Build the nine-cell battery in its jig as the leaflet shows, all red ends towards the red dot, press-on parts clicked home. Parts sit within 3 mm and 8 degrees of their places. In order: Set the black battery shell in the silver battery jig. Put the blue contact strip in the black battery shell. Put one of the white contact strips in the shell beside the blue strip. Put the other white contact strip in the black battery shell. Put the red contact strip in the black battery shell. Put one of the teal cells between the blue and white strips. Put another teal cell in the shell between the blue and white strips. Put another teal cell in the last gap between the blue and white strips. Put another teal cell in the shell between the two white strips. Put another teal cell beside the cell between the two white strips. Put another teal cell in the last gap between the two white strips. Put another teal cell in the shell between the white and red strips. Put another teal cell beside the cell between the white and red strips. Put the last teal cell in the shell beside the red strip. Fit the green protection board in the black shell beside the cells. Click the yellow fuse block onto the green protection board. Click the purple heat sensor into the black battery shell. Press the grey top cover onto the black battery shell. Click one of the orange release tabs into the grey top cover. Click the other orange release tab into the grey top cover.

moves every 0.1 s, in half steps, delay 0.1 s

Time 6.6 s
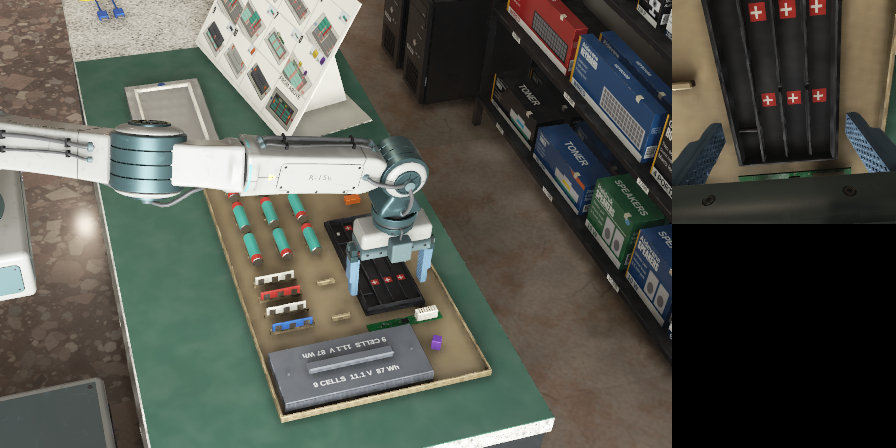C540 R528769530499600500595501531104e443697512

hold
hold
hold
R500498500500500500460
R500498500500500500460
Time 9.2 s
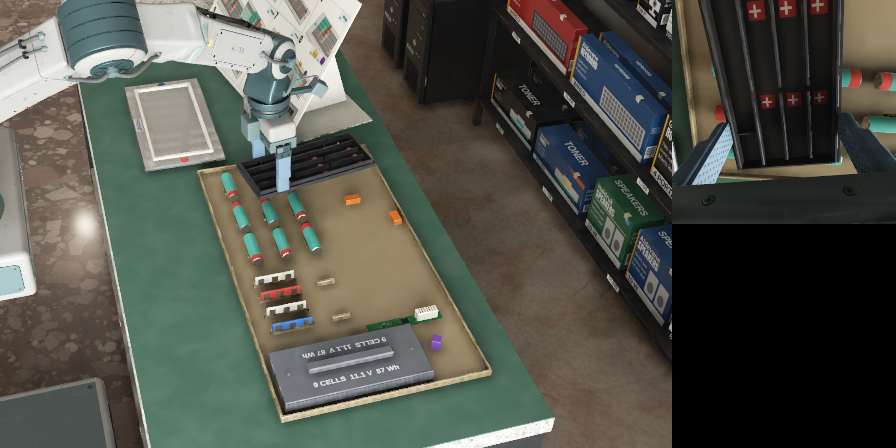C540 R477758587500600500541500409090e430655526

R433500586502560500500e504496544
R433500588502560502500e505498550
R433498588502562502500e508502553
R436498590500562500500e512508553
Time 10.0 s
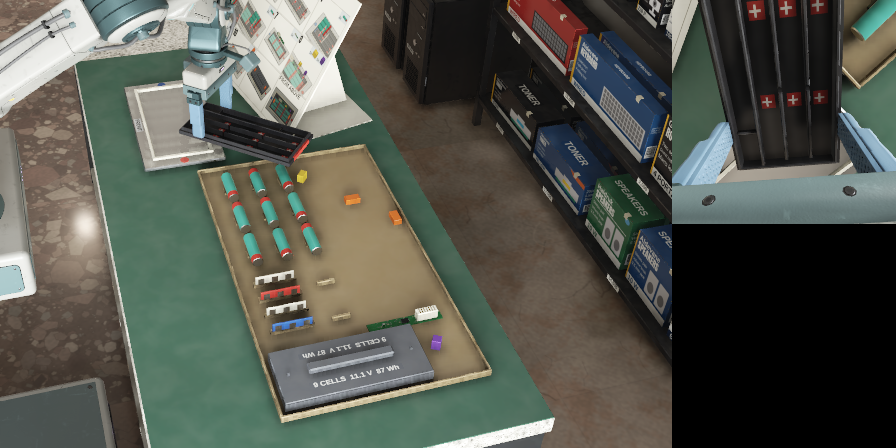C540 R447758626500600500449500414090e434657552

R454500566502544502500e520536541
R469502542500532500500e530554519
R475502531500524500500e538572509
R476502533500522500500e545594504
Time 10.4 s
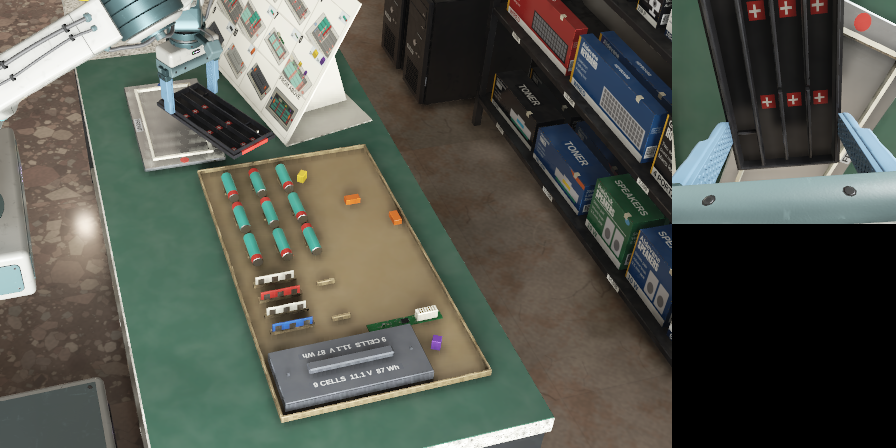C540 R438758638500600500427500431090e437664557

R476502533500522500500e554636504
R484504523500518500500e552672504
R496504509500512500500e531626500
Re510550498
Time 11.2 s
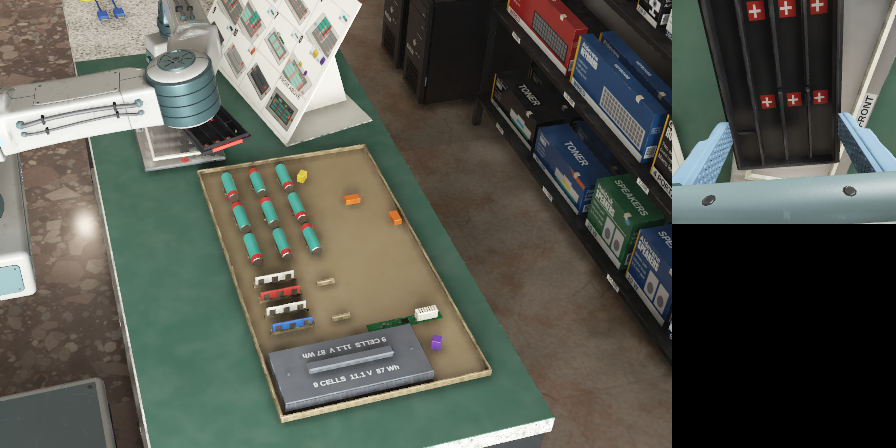C540 R434758645500600500417500445090e449697558

R497488496
R496474491e495468495
R493460485e491444485
R490452481e486432482
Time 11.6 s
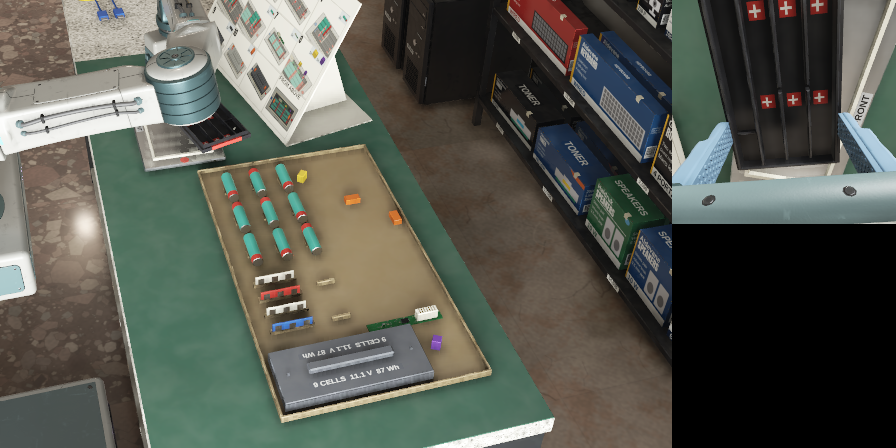C540 R433755644500600500417500445090e448691556

R493458483e487442484
R495470487e488458490
R497484493
hold
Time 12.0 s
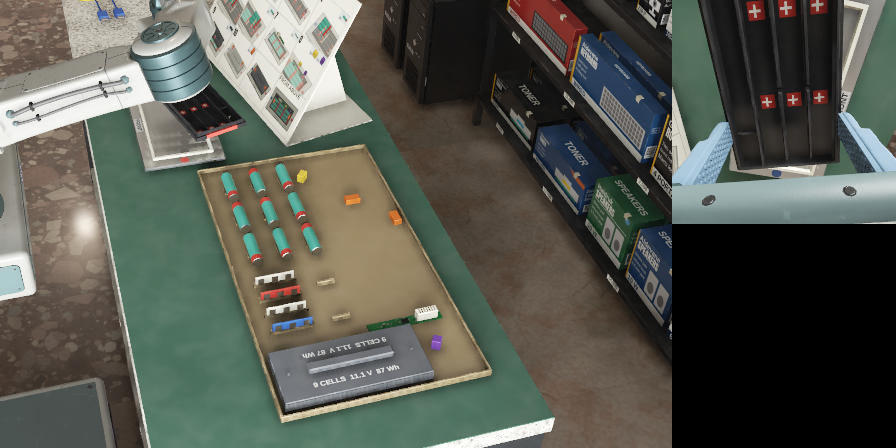C540 R432747641500600500417500445090e446682554

hold
R502500500
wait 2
R500498500
R502494498
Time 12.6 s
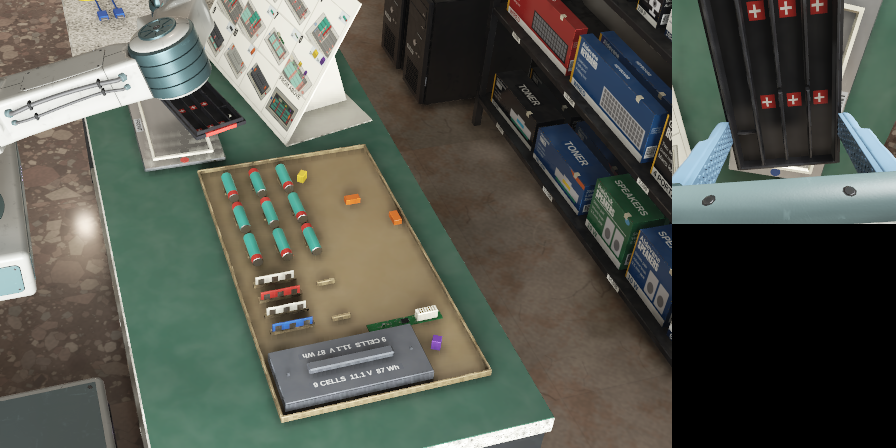C540 R432747640500600500417500445090e446682553

R507484493500502500500
R512474488
R515462483498504500500e490468481
R518452478e485456476
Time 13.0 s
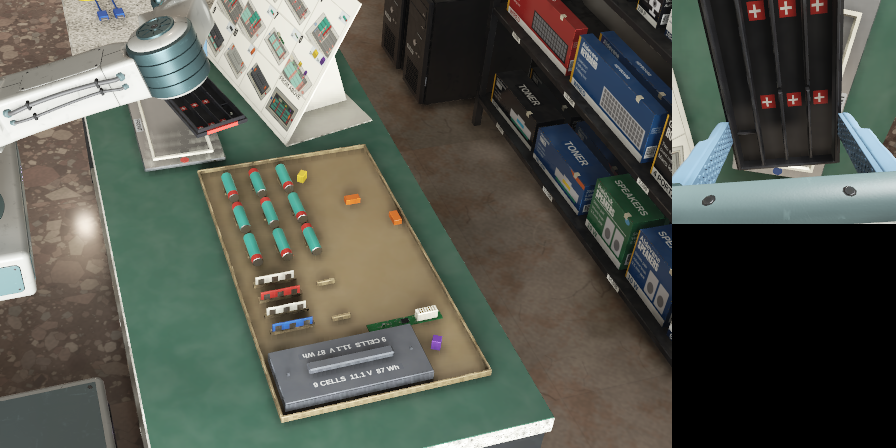C540 R434743639500600500416500446090e445678551

R519442472500504498500e482452469
R520434466500506500500e478450461
R521426459500506500500e472444459
R518420456500504500500e463436456
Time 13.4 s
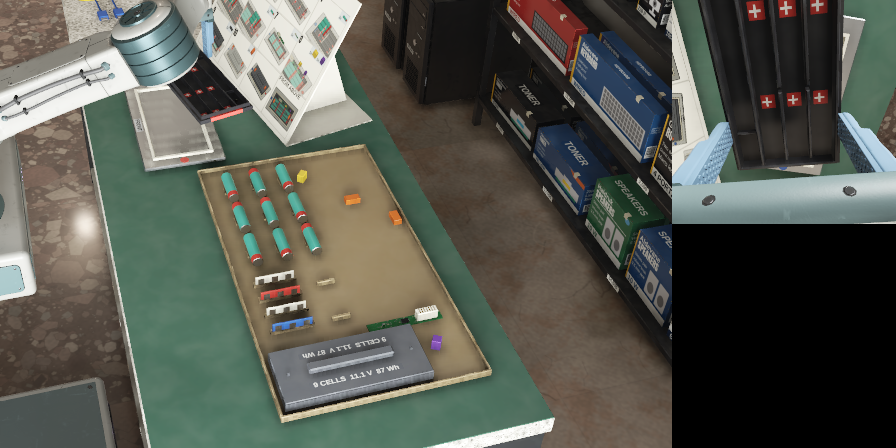C540 R437733633500600500414500448090e442671545

R513414451498504500500e457432455
R506410448498506500500e449428455
R500408447e440426454
R492410449500504500500e431424456
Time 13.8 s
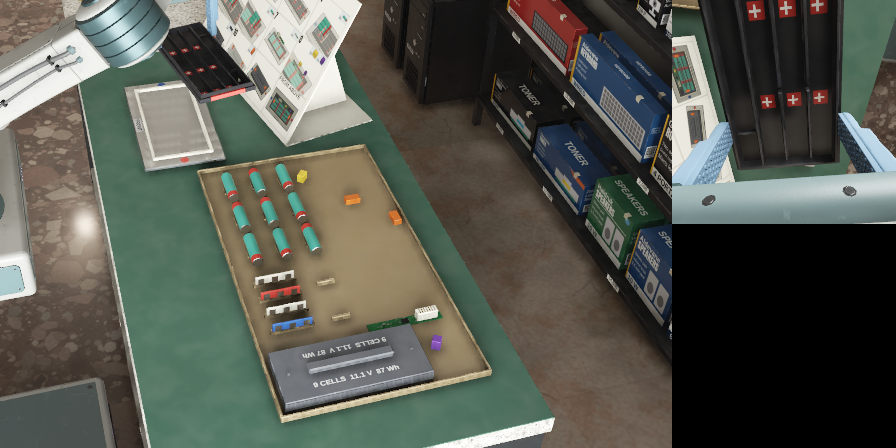C540 R440715623500600500412500452090e433657536

R484414450e421424462
R475420454498502500500e413426470
R468428461498502500500e406428479
R464438470e400430489
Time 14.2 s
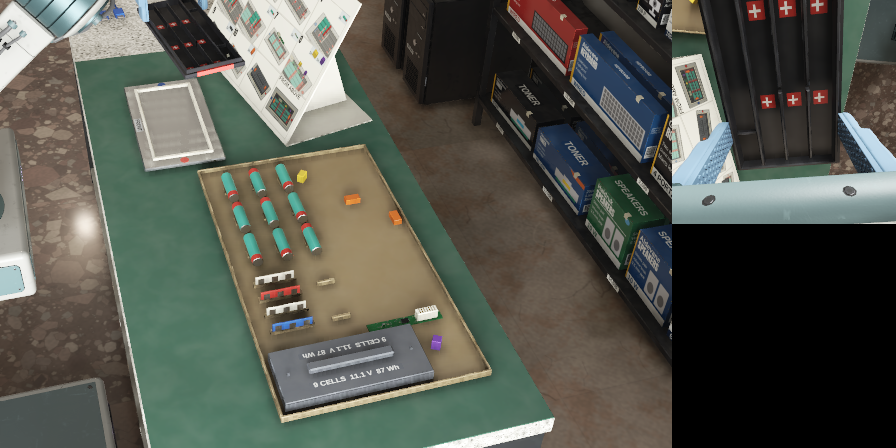C540 R436695612500600500411500454090e411637526

R461452479500502500500e396434499
R461466487e394440512
R462478493e393446525
R465488500e395454538
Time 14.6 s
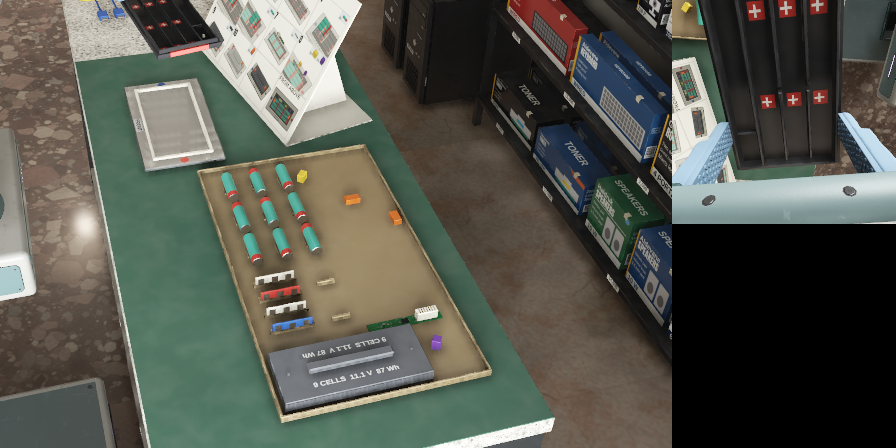C540 R428685607500600500410500455090e389624528

R471498506498502498500e403462545
R477506508e416472549
R481512508500502500500e431480546
R485514509e446488539
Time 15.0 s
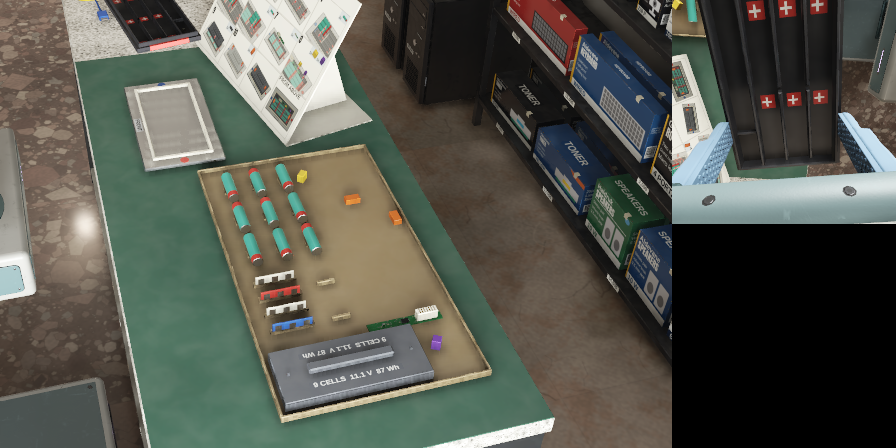C540 R423685608500600500410500456090e374618536

R488518510500502500500e460492536
R488524512500504500500e470496532
R492528512500504500500e477496531
R494532511500504500500e483498530
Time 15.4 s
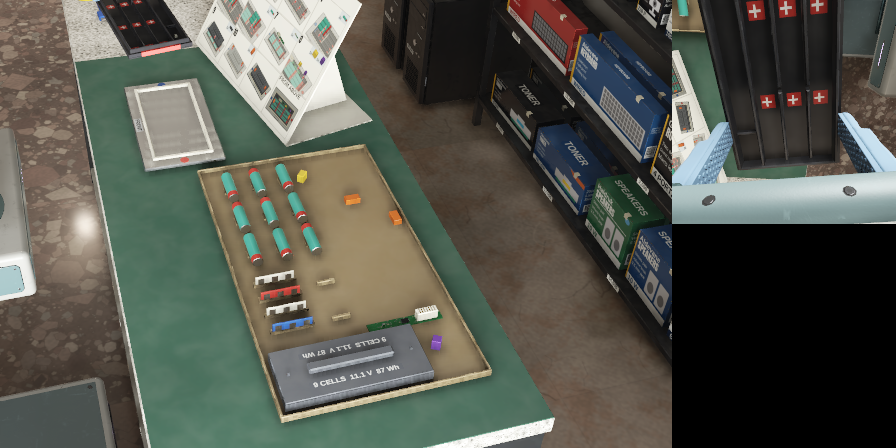C540 R420690611500600500409500459090e364616545

R496536511500504500500e487500529
R498540511500504500500e491500530
R500542510500504500500
R502544510500506500500
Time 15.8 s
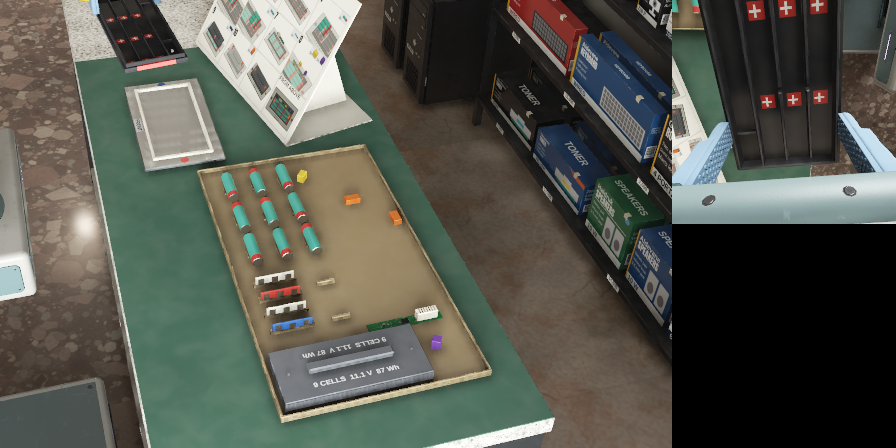C540 R419697613500600500408500461090e362616550

R503548507500506498500
R505548505500506498500
R505546503500506500500e507504525
R507544503500506500500e510504522
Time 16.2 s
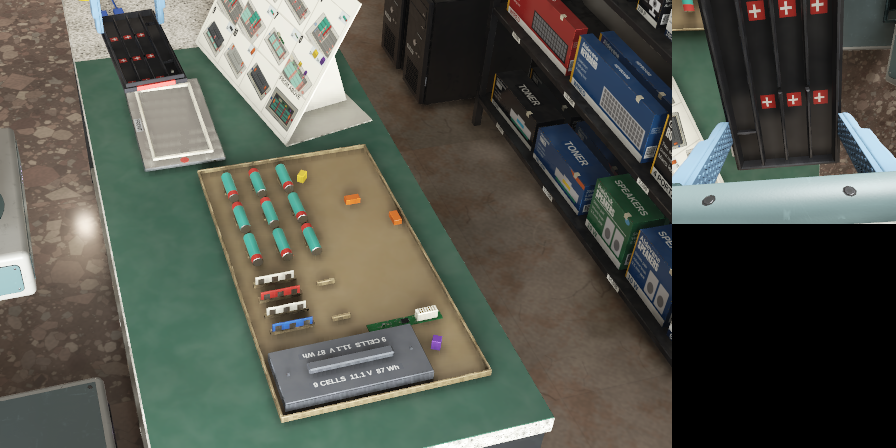C540 R420708615500600500406500465090e362617558

R508542500500506500500e512504520
R504538501500506500500
R504532497
R504524497500504500500
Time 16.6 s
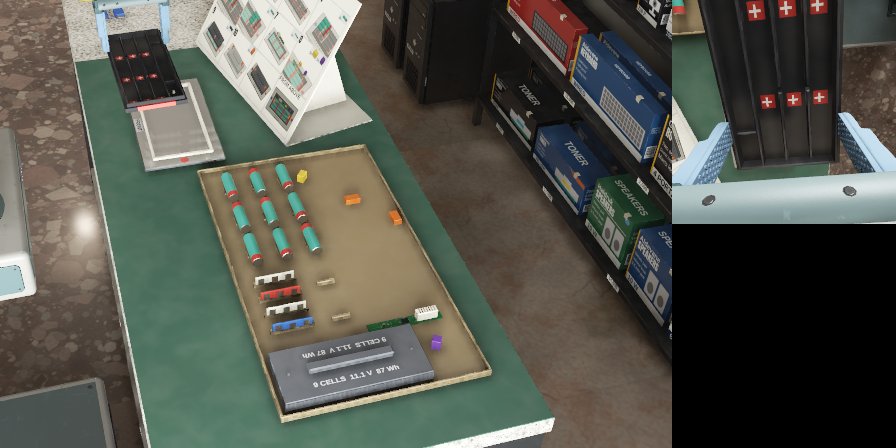C540 R421717615500600500405500470090e364618562

R502514498
R502506500
hold
R500500500
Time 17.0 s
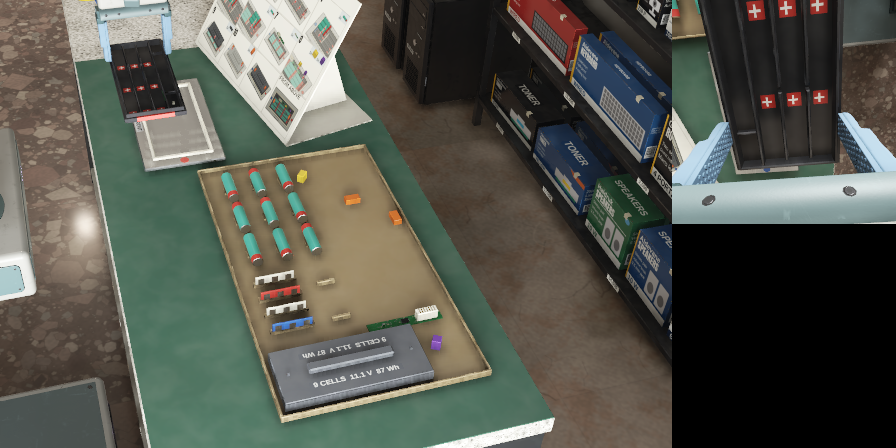C540 R421720615500600500404500471090e365618563

hold
hold
B504500500
B512500500
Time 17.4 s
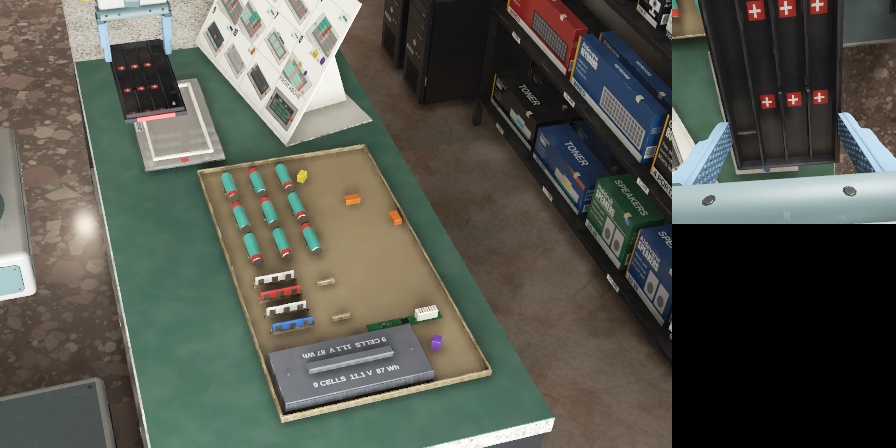C540 R421720615500600500404500471090e365618563

B519500500
B517500500
hold
hold
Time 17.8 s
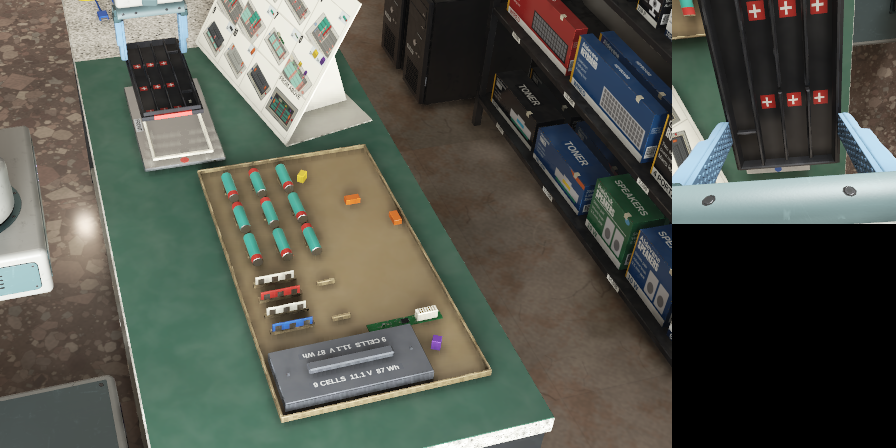C540 R428720617499600500404499471090e371618565

R498498498500500498500
R502500500
hold
hold
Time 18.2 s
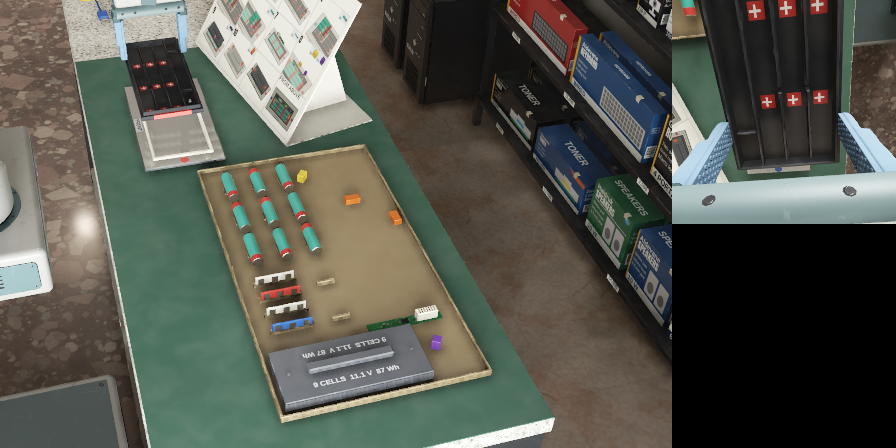C540 R428720617500600500404500471090e371618565

R499514516
R499534537
R495556560
R494570574
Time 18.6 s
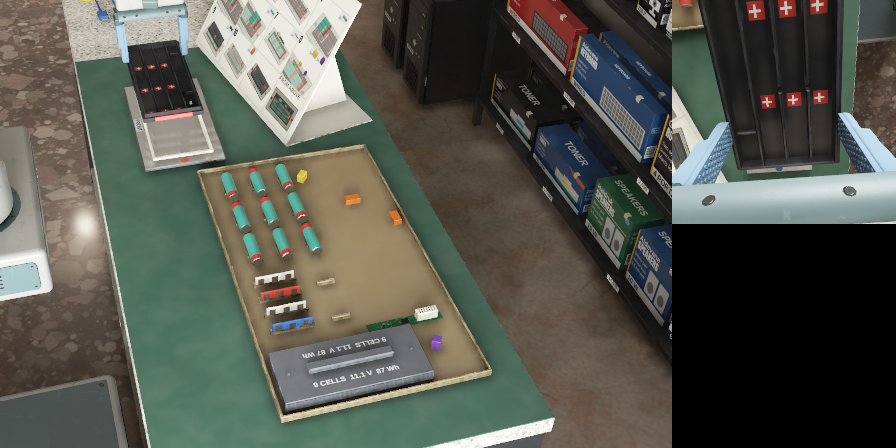C540 R427727624500600500404500471090e373620574

R495576580
R496578584
R494578585
R493578583
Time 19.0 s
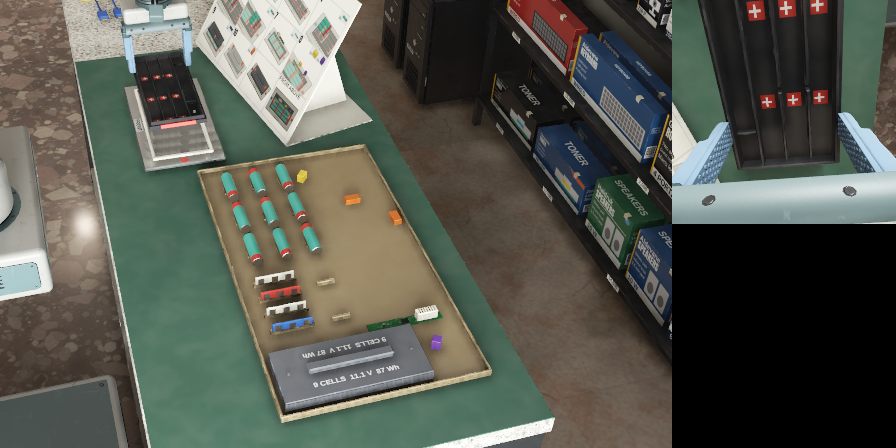C540 R426743641500600499404500471090e377629594

R495578580
R496578574
R496570552
R499556525
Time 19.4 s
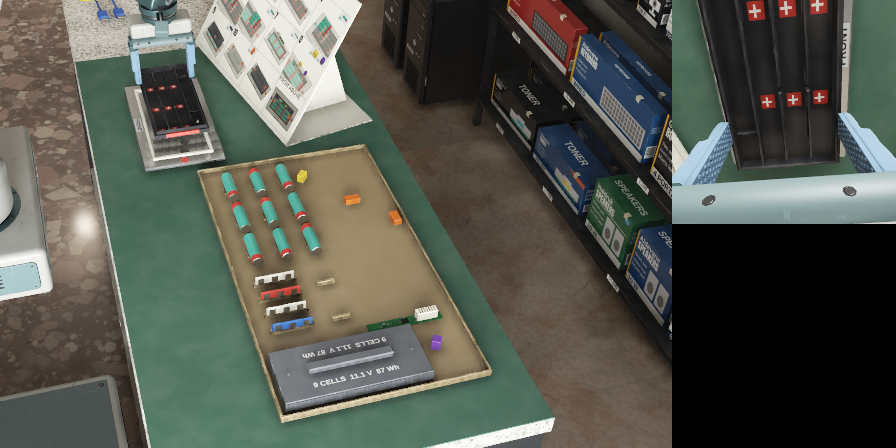C540 R425760656500600499404500471090e381641609

R500530508
hold
hold
hold
hold
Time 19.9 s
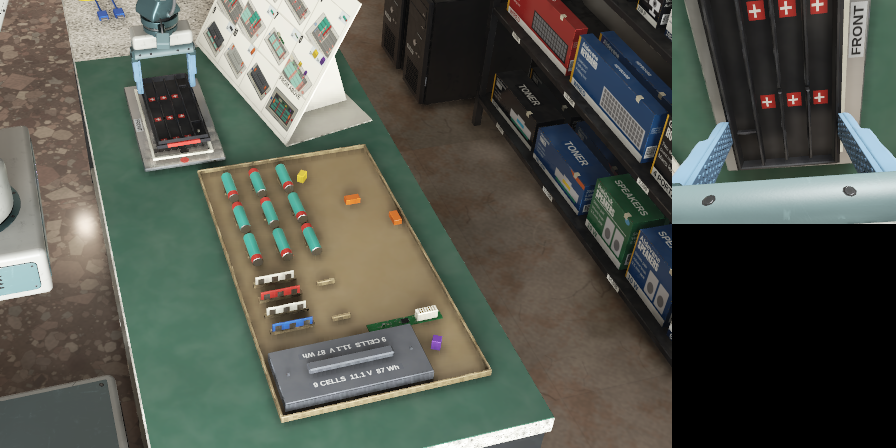C540 R425763657501600500404501471090e382643612

hold
R499502496496500501500
R498506492494502499500
R499510494494502499500
R499510496
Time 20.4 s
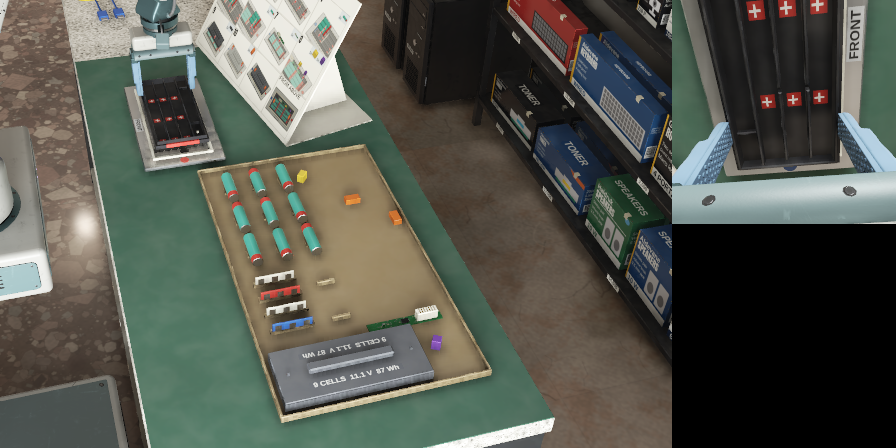C540 R425764656501600497404500472090e381643612

R500512500
R500512500
R500508500
R500504500
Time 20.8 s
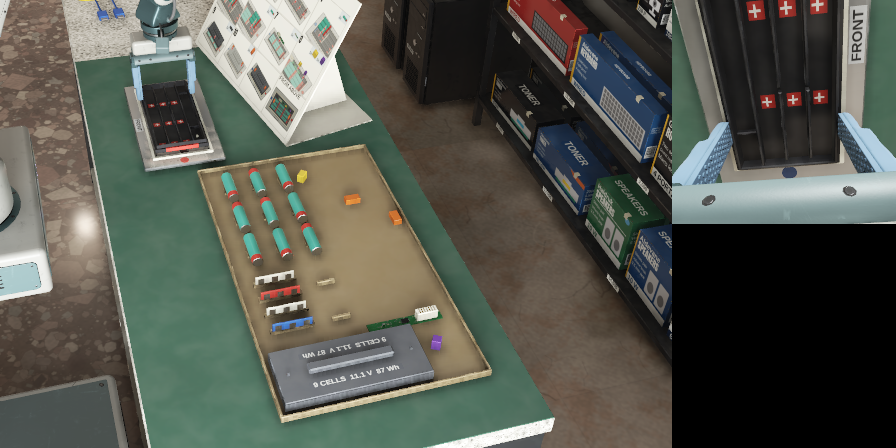C540 R425767656501600496404500472090e381645614

R498502502
R500504502502500502500
R500504500504500501500
R500504498504500501500
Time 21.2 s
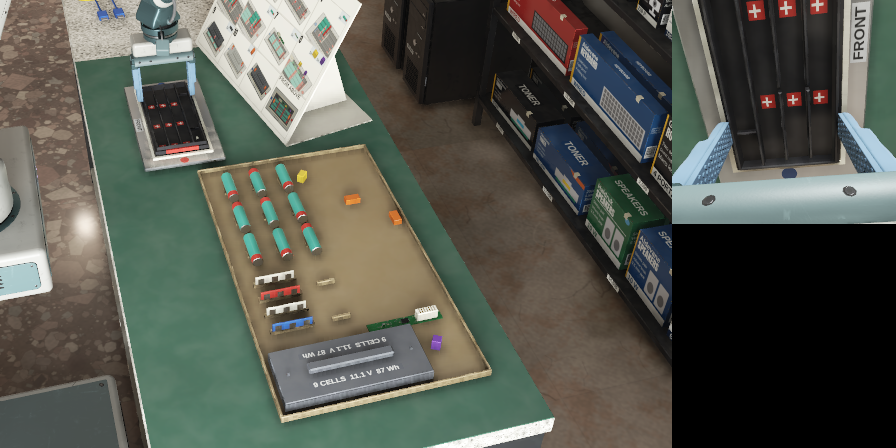C540 R425768656500600498404499472090e383645614

R500502498
hold
hold
R500502500500500500514
hold
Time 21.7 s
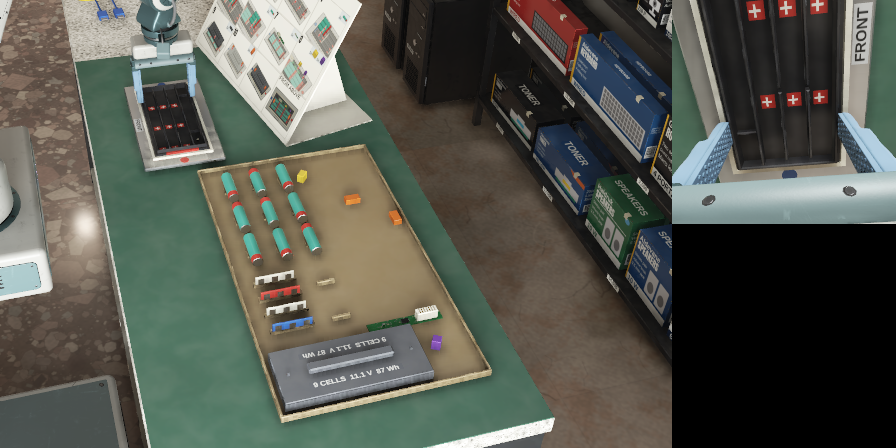C540 R425768656500600499404500472090e383645614

R500500500
hold
R501488496
R504470489500496500500
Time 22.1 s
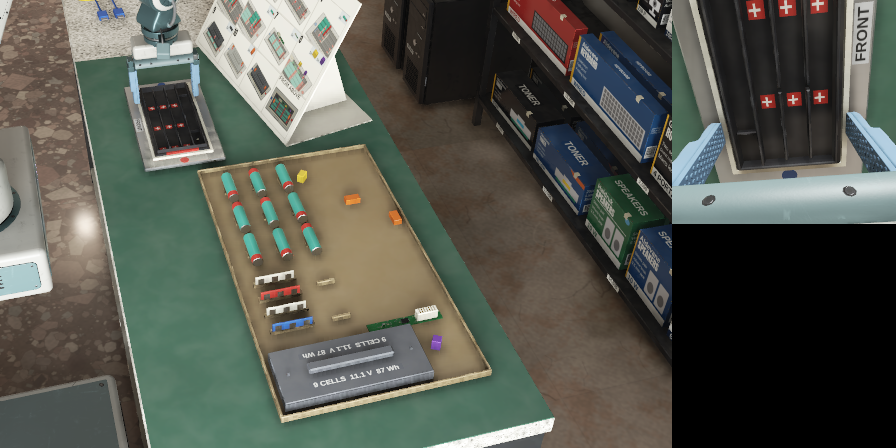C540 R425768656500600499404500472104e383645614

R516460466502490500500
R532464433502480500500
R543476406500472500500
R546486398498468500500
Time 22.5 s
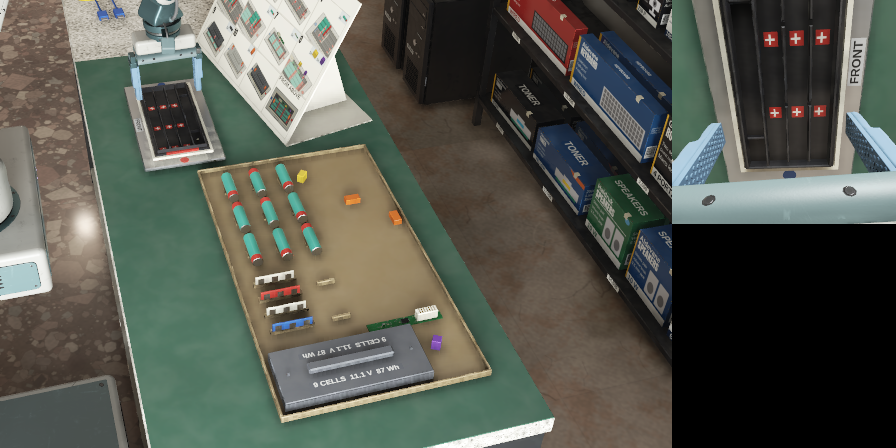C540 R428762649500600500407500464104e384639607

R548492397498468500500
R548496397500470500500
R547498395500470500500
R547498395500468500500
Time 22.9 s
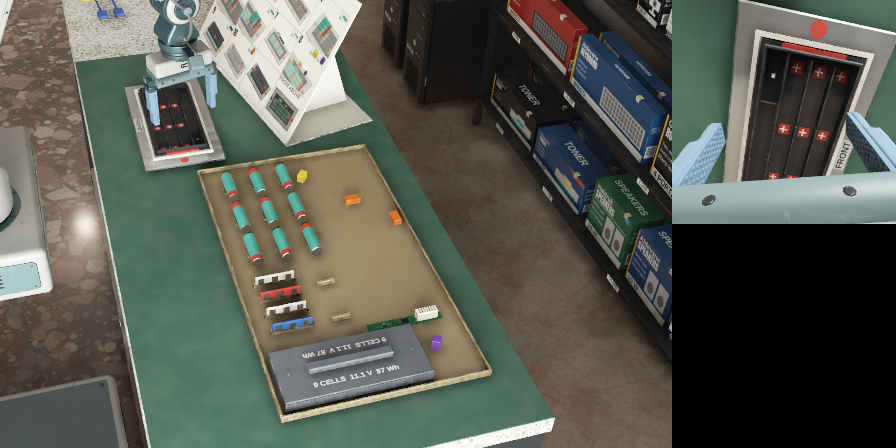C540 R438760627500600500417500444104e392634595

R548500397498468500500
R548500397498468500500
R547500395500470500500
R547500395500470500500
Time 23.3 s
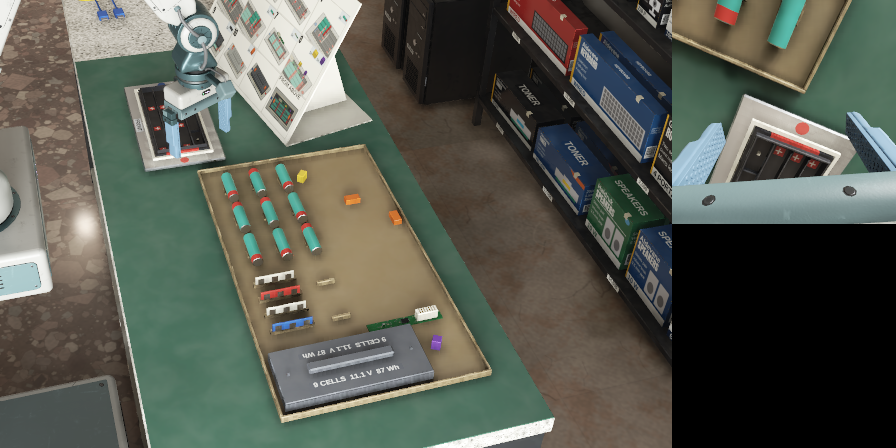C540 R447760605499600500433499426104e399631583

R547500395500468500500
R548500397498468498500
R547500395498468498500
R547500395500468500500
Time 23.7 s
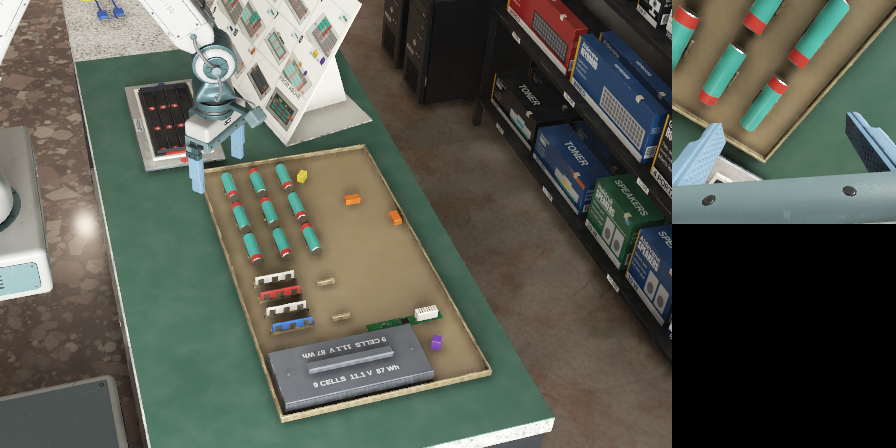C540 R457760583500600500452500412104e406630571

R547500395500468500500
R547500395500470500500
R546500398498470500500
R548500397498468500500
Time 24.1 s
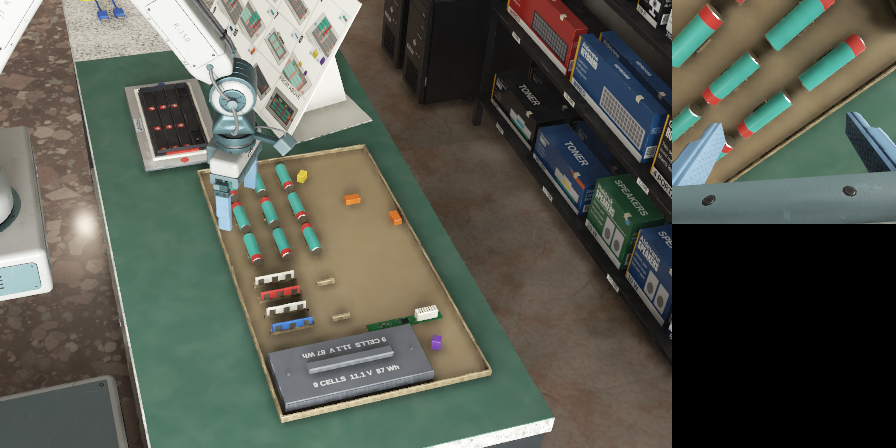C540 R467760561499600500473500404104e413632559

R548498397500468498500
R545498396500470498500
R545500396500470500500
R545502396498468500500
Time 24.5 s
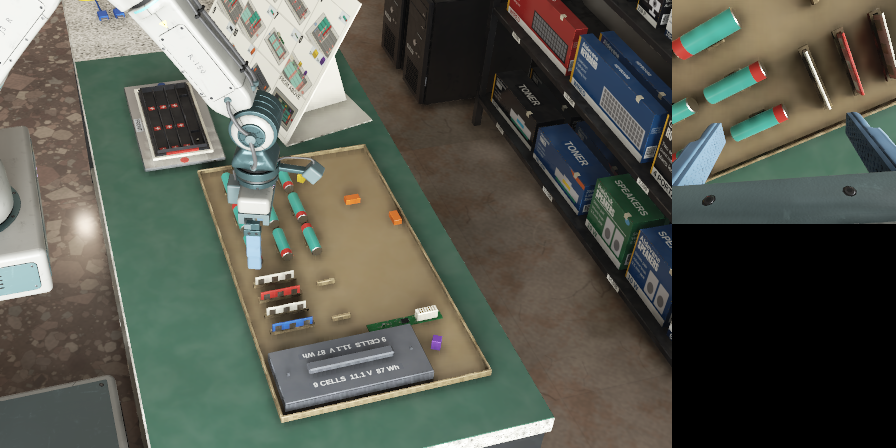C540 R478759537500600500499500400104e420637543

R547504395498468500500
R546504398500470500500
R538510411500474498500
R528516436500480498500
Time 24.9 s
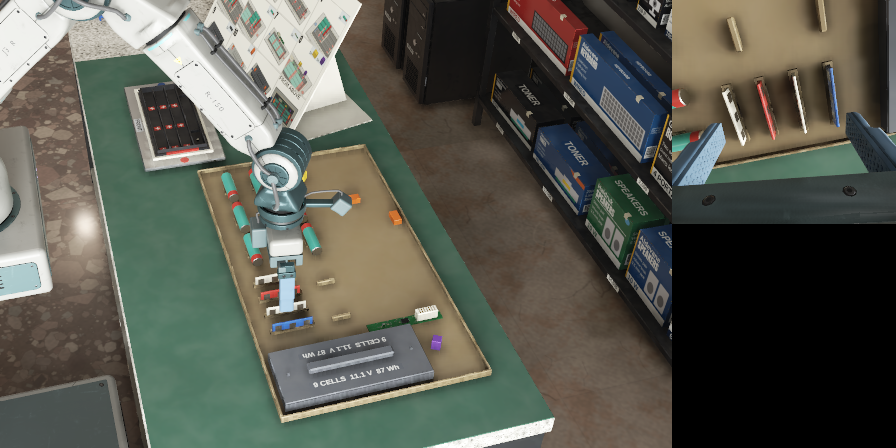C540 R488760515499600500522500402104e426643531

R518516464500488500500
R508508486
hold
hold
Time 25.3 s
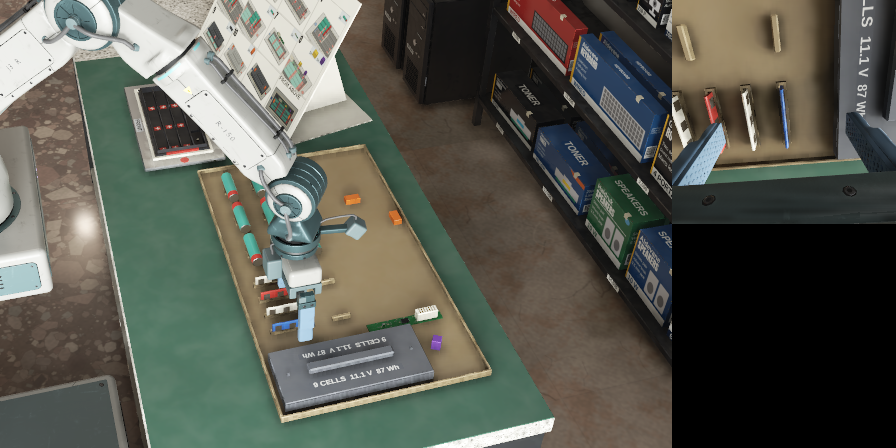C540 R491763508499600500529501404104e428646527

hold
hold
R498502498500500498460
R496506499500498498460
R496514499500498500460
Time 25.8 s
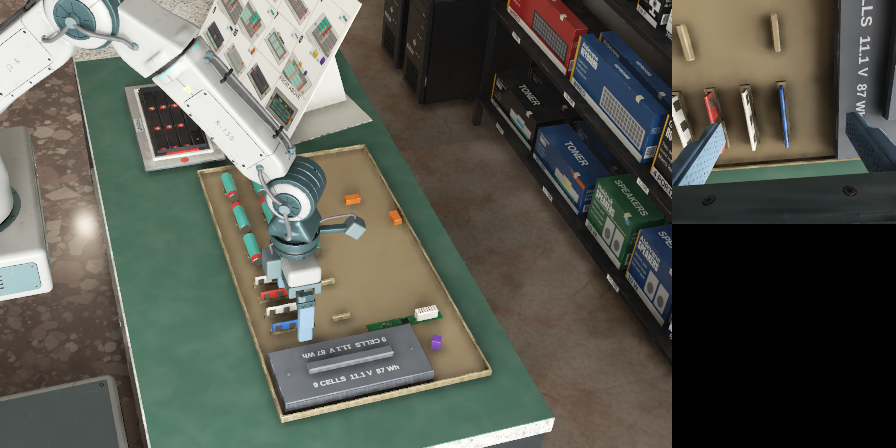C540 R491763508500600500529500404077e428646527

R498520498500498500460
R498522498500500500468
R498522500
R500518500
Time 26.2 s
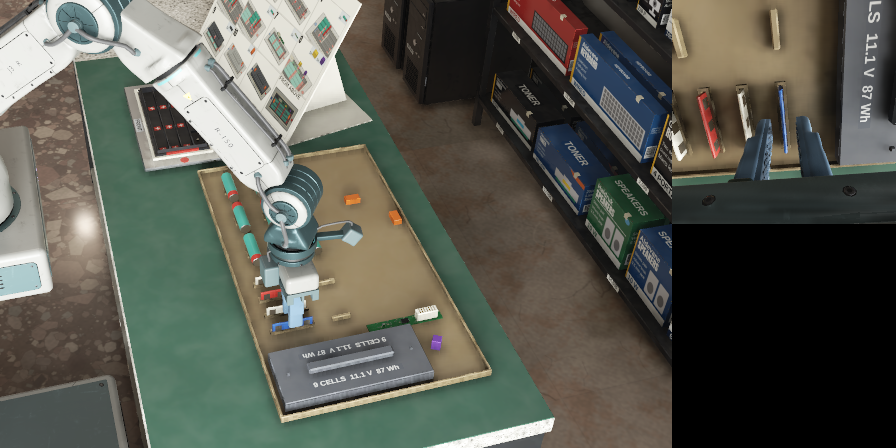C540 R490767508500600500530500405020e429648526

R502510500
R500504500
hold
hold
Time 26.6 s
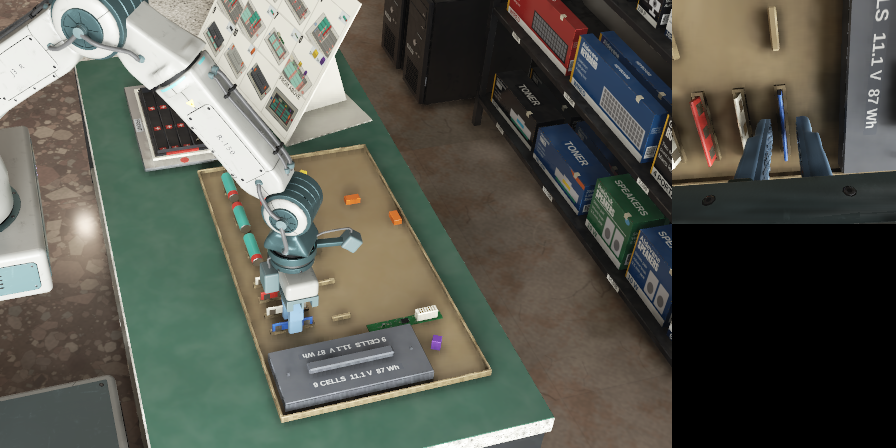C540 R490769508500600500530500405020e430649526

hold
R500498500500500500480
hold
hold
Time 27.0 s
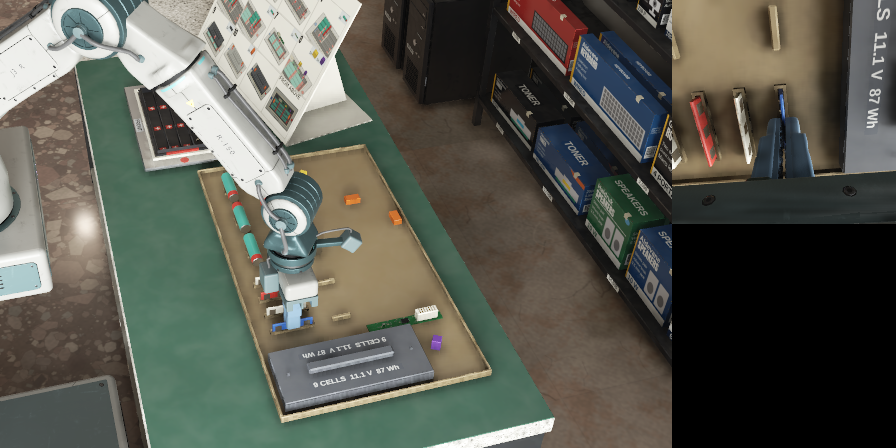C540 R490769508500600500530500405002e430649526

hold
R500488502
R498468502
R488454525
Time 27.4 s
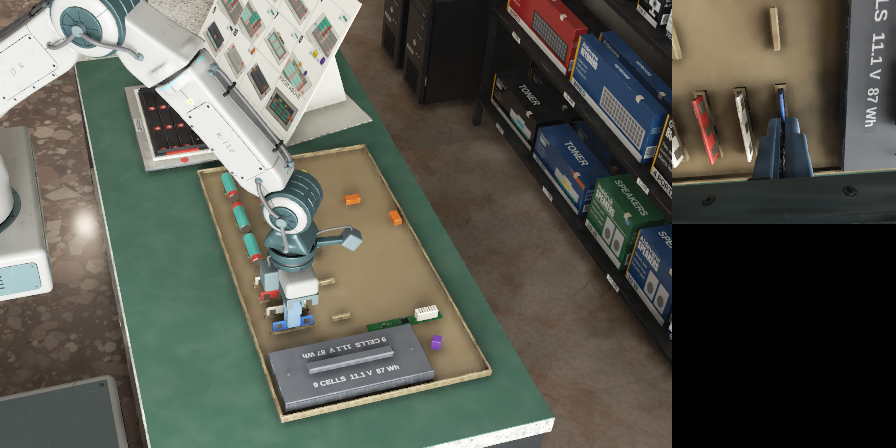C540 R490768508500600500530500405002e430649526

R472454558
R462464587
R456478600
R454490602
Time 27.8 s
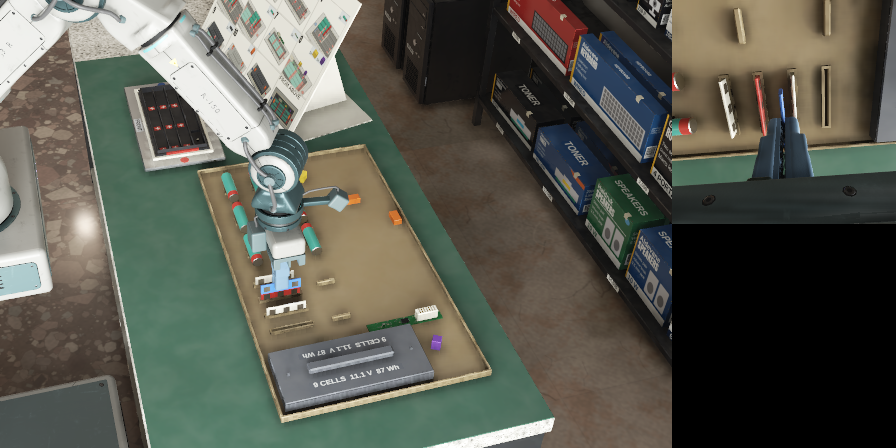C540 R484759521500600500530500405002e423640533

R452496603
R452498603
R454498602
R454500602
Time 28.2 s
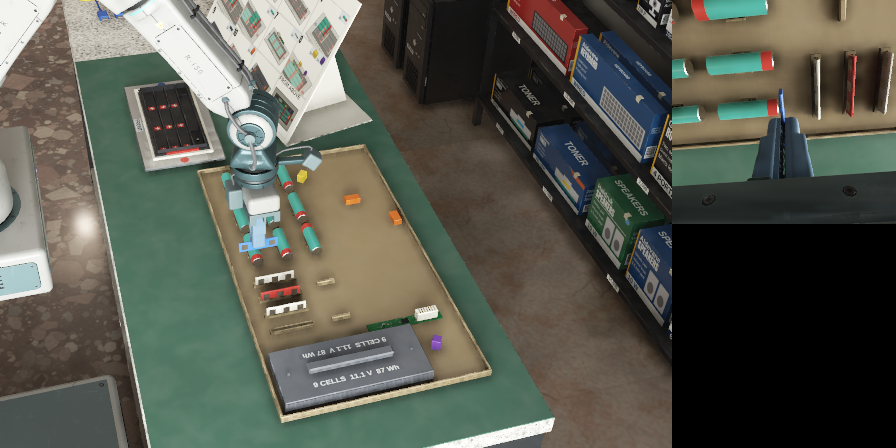C540 R473758546500600499530499405002e415633547

R452500603
R452500603
R453500605
R453500605
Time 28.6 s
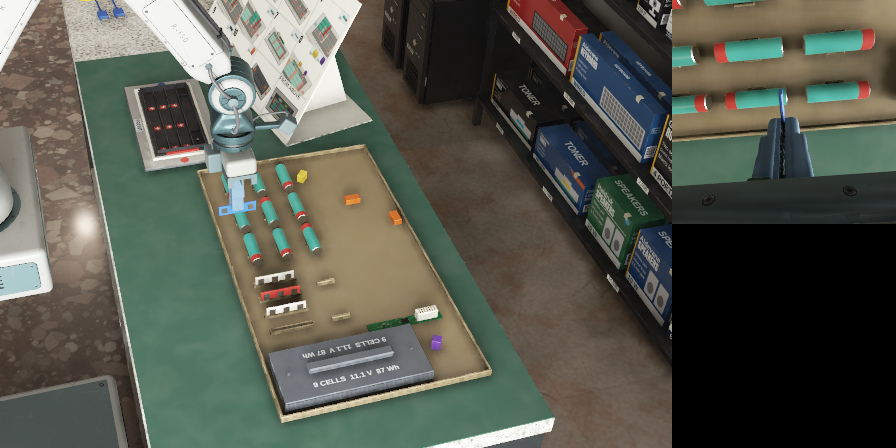C540 R464758565500600499530499405002e411630555

R454500602
R454500602
R452500603
R452500603502502502500
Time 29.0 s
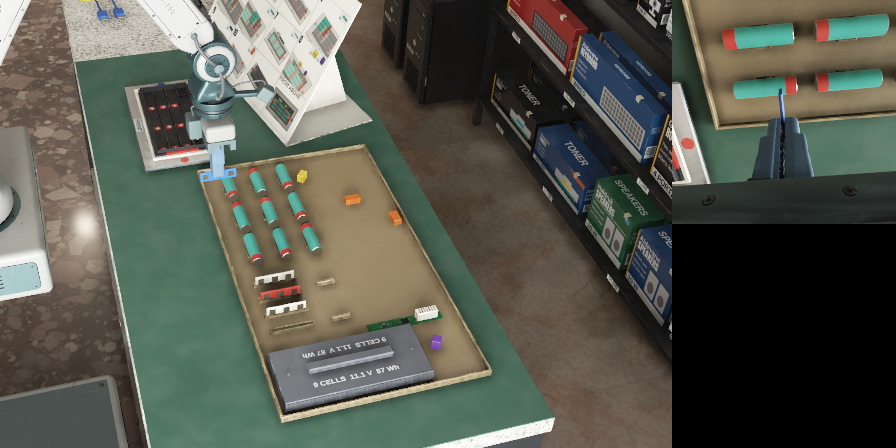C540 R453758589500600499530499405002e405629567

R452500603
R452500603
R453500605
R452498603
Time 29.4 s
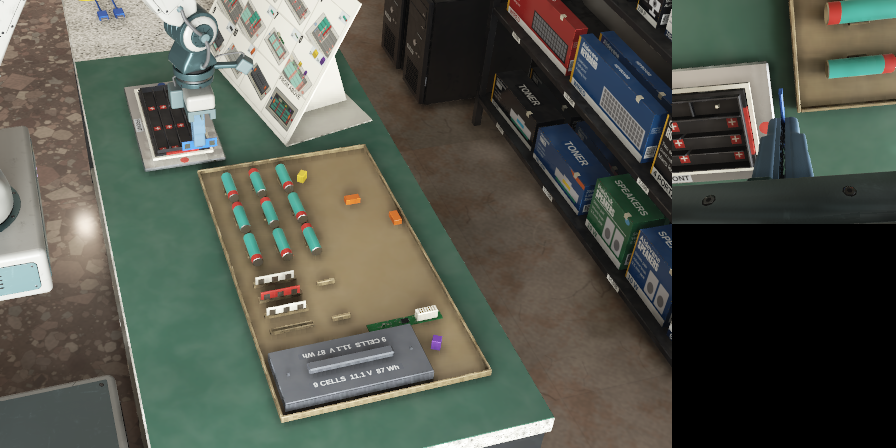C540 R443758611500600500529500404002e401630578

R452500603
R452500603
R452500603
R452500601
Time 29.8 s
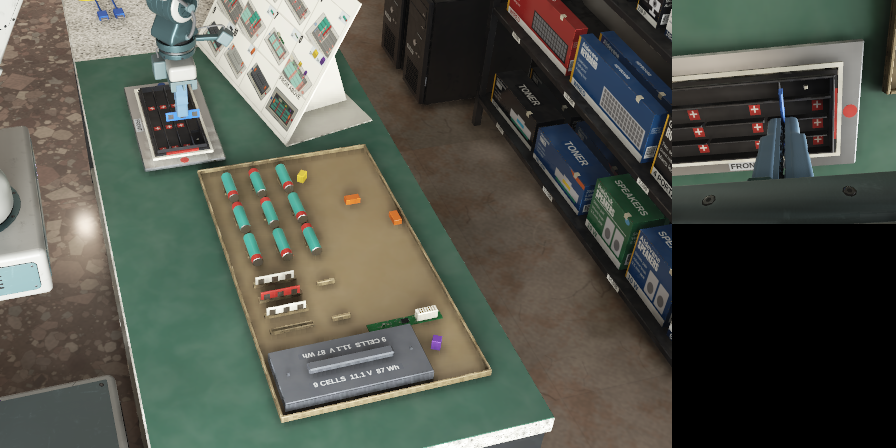C540 R433758633500600499529499404002e397633589

R452502603
R454504602
R454506600
R459512585
